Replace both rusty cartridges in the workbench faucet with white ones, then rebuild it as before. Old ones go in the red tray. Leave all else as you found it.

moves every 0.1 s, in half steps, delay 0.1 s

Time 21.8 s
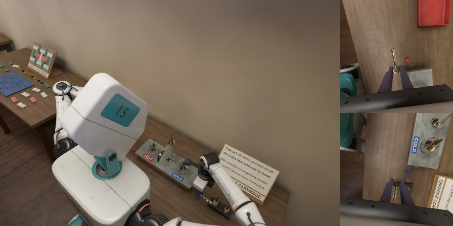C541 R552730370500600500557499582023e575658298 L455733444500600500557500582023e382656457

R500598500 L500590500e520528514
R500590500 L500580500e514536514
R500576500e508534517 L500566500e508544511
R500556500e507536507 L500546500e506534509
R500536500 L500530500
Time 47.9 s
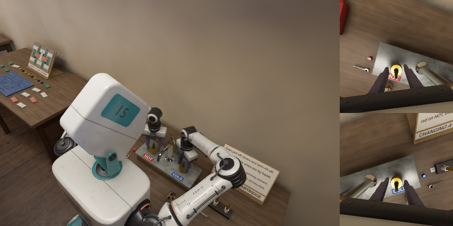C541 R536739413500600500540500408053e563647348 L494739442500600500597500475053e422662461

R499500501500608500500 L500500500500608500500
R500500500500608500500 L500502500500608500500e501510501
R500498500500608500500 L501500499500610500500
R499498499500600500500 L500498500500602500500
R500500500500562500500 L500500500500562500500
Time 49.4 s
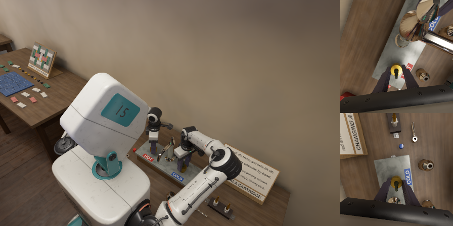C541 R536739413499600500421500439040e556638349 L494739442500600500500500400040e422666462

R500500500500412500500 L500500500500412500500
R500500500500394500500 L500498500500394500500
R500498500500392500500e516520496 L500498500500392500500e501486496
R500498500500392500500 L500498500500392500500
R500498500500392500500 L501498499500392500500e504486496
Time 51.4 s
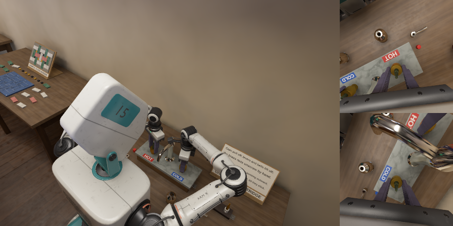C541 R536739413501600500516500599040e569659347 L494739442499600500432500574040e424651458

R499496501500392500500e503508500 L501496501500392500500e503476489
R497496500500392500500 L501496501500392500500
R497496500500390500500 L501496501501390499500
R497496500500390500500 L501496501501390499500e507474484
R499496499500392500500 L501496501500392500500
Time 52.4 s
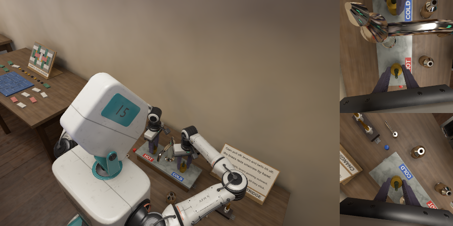C541 R536739413500600500402500481040e570665346 L494739442500600500455500411040e427639450

R500496500500500500500
hold
R500496500500500500513 L500496500500500500513
hold
hold
hold
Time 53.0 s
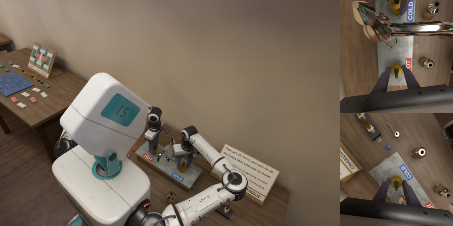C541 R536738414500600501402500479053e570665346 L495739442500600500456500410053e427639450

R500502497497506500500 L499502499500508500500
R499504499499542501500 L499504499500546500500
R500502500500578500500 L499502499500588500500e494522514
R500502500500594500500 L500500500500606500500
R499502499500598500500e497488500 L500502500500608500500
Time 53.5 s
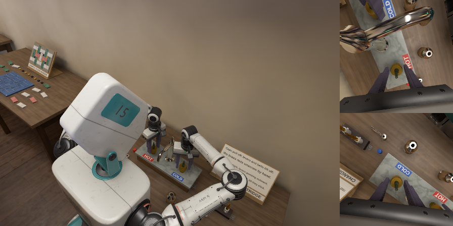C541 R536739413500600500402500519053e570665347 L494739442500600500421500438053e426641452

R500502500500598500500 L499502501500608500500
R500500500500596500500 L500500500500608500500e497520511
R500500500500596500500 L500502500500608500500
R500500500500596500500e496486501 L500502500500608500500
R500500500500598500500 L500500500500610500500
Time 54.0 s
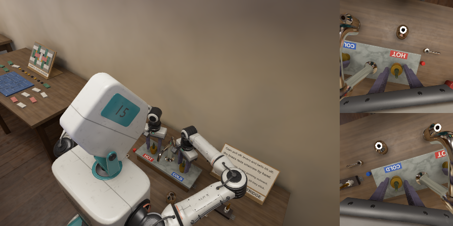C541 R536739413500600500449500586053e569662347 L494739442500600500404500526053e424648456

R500500500500598500500 L500500500500610500500e500516506
R500502500500596500500 L500500500500608500500
R500500500500596500500e494484500 L500500500501608501500
R500498500500598500500 L500500500500608500500
R500498500500598500500 L500500500500608500500e497514506
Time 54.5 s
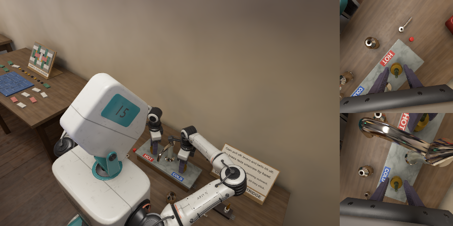C541 R536739413500600500547500588053e568658347 L494739442499600500484500599053e423653459

R500500500500598500500 L501500501500608500500
R500500500500596500500 L500500500500610500500e499512504
R500500500500596500500 L500500500500608500500
R500500500501598499500e492478500 L500500500500608500500
R500500500501598499500 L500500500500608500500
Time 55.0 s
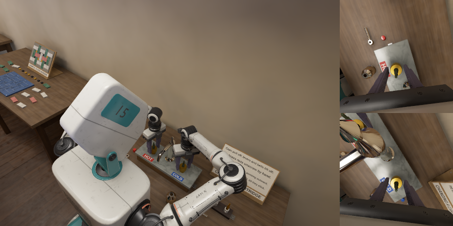C541 R536739413500600500599500515053e567655347 L494739442500600500577500564053e423658460

R500498500500596500500 L500500500500608500500e496510504
R500500500500596500500 L500500500500610500500
R500500500500596500500 L500500500500610500500e497510503
R497500500500598500500 L500500500500608500500
R500500500500598500500 L500500500500608500500e497510503
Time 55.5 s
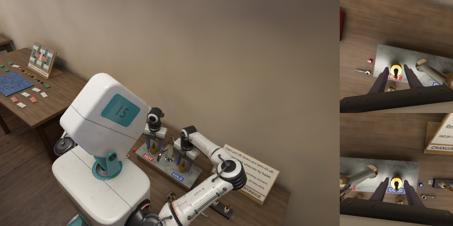C541 R536739413500600500577500437053e564650348 L494739442500600500597500475053e423661461

R500500500500596500500e487476501 L500500500499608499500
R501500499500596500500 L500500500499608499500
R500498500500598500500 L500500500500608500500
R500500500500590500500 L500500500500602500500e501508501
R500500500500556500500 L500500500500564500500
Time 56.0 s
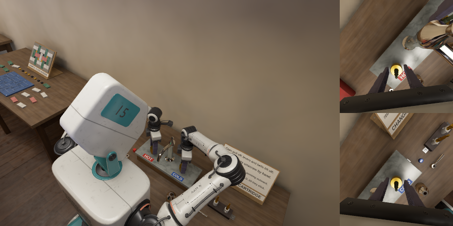C541 R536739413500600500486500401053e561644348 L494739442500600500518500402053e422665462

R500500500 L500500500
hold
R500500500500500500460 L500500500500500500460
R500500500500500500460 L500500500500500500460
R500500500500498500460 L500500500500500500460
hold
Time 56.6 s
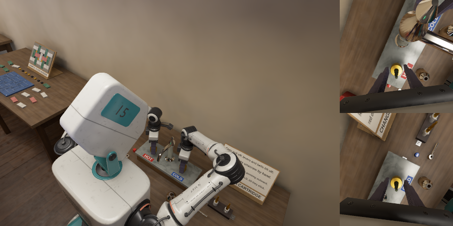C541 R536739413500600500470500405053e560642348 L494739442500600500500500400053e422665462

R500500500500500500460
L500500500500498500460
R500500500500492500500 L500500500500492500500
R500500500500456500500 L500500500500456500500
R500498500500416500500 L500498500500416500500e500488497
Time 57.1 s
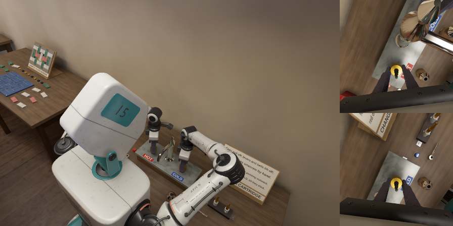C541 R536739413500600500471500404040e560643348 L494739442500600500501500400040e422665462

R500498500500398500500 L500498500500396500500
R500498500500394500500 L500498500500394500500
R500498500500394500500e510516499 L500498500500394500500e501486496
R500496500500394500500 L501496499500394500500
R500496500500394500500 L501496499500394500500
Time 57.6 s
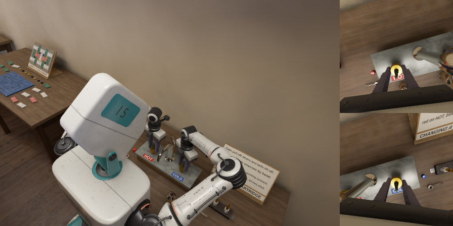C541 R536739413500600499560500420040e564648348 L494739442500600500581500441040e422663462

R500496500500394500500 L501496499500394500500e501484496
R500496500500394500500 L501496499500394500500
R499496501500394500500 L501496499500394500500
R499496501500394500500e506510500 L501496499500394500500e503482494
R499496501500394500500 L501496499500394500500
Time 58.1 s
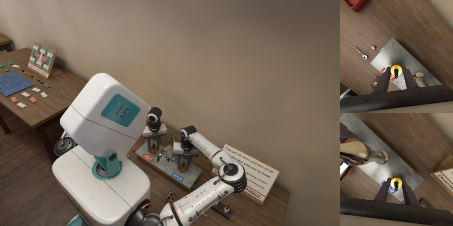C541 R536739413500600500600500509040e567654347 L494739442500600500593500538040e422660461

R499496501500394500500 L501496499500394500500
R499496501500394500500 L501496499500394500500e504482493
R499496501500394500500 L501496499500394500500
R499496501500394500500e504510499 L501496499500394500500e506480492
R499496501500394500500 L501496499500394500500
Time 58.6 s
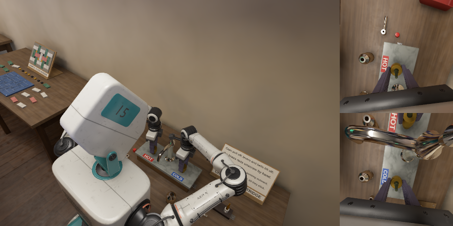C541 R536739413501600500545500589040e568658347 L494739442500600500517500599040e423655459

R499496501500394500500 L501496499500394500500
R499496501500394500500 L501496499500394500500e506480492
R500496500499402501500 L500496500500402500500
R500496500500440500500 L501494501500440500500
R499492499500478500500 L500492500499480501500
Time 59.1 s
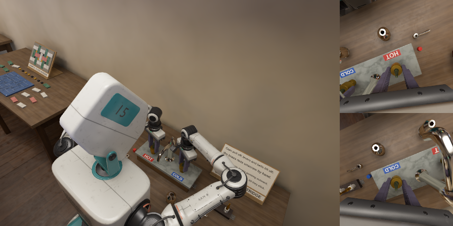C541 R536738414500600500450500587040e569662347 L494738442500600500427500568040e424650457

L500492500500496500500
hold
hold
hold
R500474500 L500474500
